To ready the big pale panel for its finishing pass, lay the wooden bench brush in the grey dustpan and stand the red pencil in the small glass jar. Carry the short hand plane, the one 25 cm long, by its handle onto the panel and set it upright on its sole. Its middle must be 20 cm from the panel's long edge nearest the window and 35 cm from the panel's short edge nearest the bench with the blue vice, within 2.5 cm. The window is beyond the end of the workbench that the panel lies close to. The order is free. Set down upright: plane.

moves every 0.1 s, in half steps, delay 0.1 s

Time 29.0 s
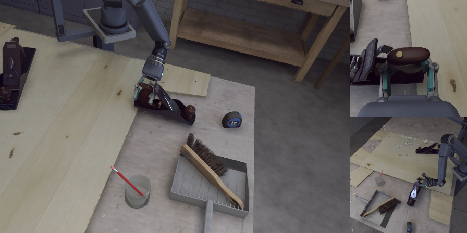C546 R498680442477558421403496525049e470583483

R402478526497538492500
R404482526495536492500e461482510
R404486526495538494500e461486508
R404490526497538494500e465484512
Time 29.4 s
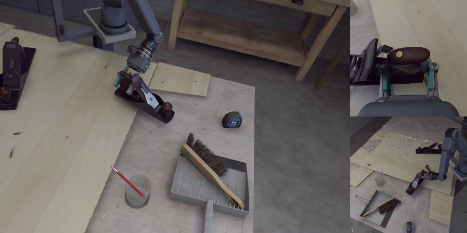C546 R476674448456557431415497552049e463578486

R406494528495538492500e465484514
R404498528493536493500e463488512
R406500528495536492500e463492508
R408504527495536492500e462494506
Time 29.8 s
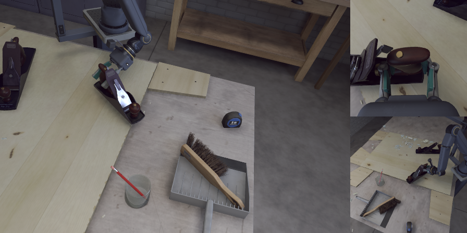C546 R454675454438557446433496574049e455576487

R416506527493532495500e466498503
R428506523493528495500e470500503
R451502515493520495500e476498504
R473498509491512495500e486496505
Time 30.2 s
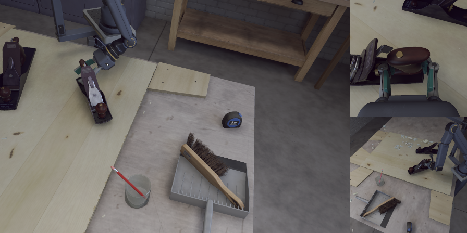C546 R435677460426557464454496589049e448577487

R490496503e495494507
R498494502493500495500e499494508
Re501492508
R504492500489500493500
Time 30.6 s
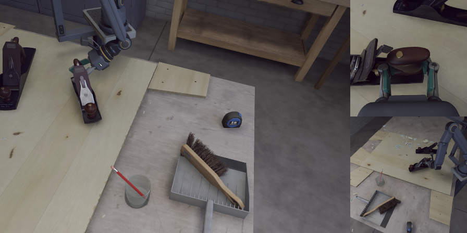C546 R431678461424557468459496591049e445577487

R504492498487500493500
R502492500489500493500
R502492500
R502492500491500495500
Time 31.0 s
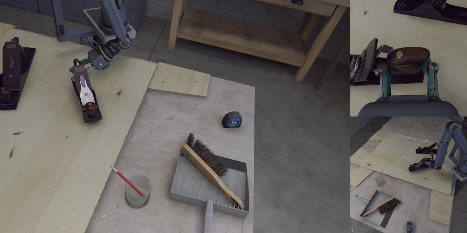C546 R431678461425558467458498591049e445577487

R504492500489500495500
hold
hold
hold
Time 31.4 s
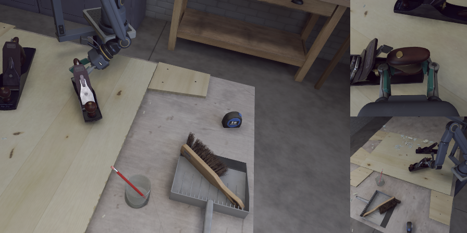C546 R431678461425557466458500591049e445577487

hold
R502494498
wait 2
R504492500
R504492500491500495500
hold
R502494500
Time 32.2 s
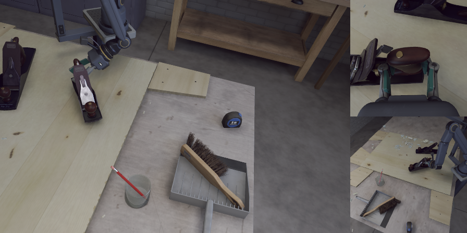C546 R431678461426558466458500591049e445577487

R502500500
R502508500e488518483
R502514500e463536472
R502516500e447548469
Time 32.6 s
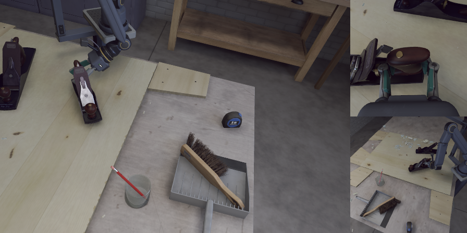C546 R431681461425557466459499591049e444579485

R502516500e443552472
R502510500e458542480
R500504502e481522490
R500506502502500500513e498506496
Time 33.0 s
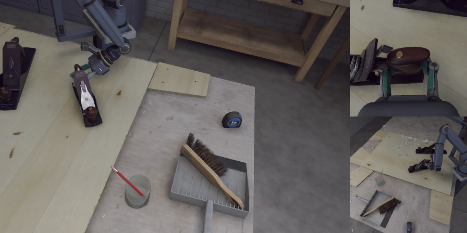C546 R431685460426557466459501591049e432590479

hold
hold
R502496500498500498500
hold
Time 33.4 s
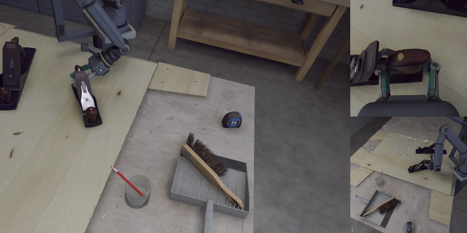C546 R431685460425557466459500591056e432591479

hold
hold
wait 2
R498500502
Re492506499
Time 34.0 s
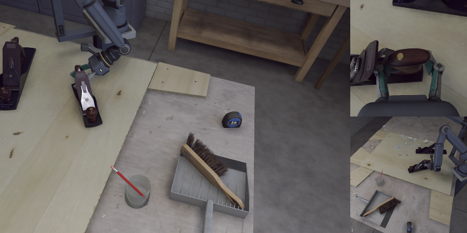C546 R431685461425557466459500591062e432590479

R500502502
R500502502
hold
hold
R506496501
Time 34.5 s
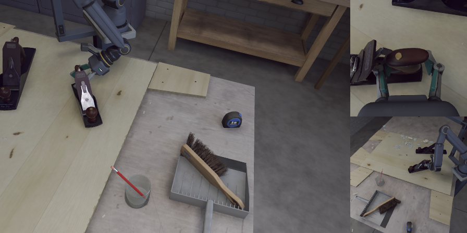C546 R431685461426557466459500591062e431591479

R513490505e498500500
R523480512e494502501
R534472517e494506499
R542464520e494508497
